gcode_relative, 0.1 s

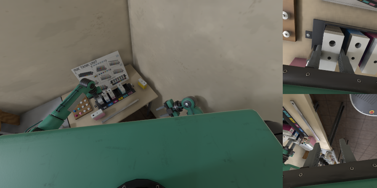R 316 -159 185, 4 67 -74, -82 -40 -41, 44. L 527 322 91, -1 1 -100, 47 -88 -1, 36. Base. Head -6 61. Camera 119 -6 829, 49 -5 -87, -11 -99 0

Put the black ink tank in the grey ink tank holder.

T2 G91 G1 X0.0 Y0.3 Z-2.1 A0.0 B0.0 C0.0 S25.8
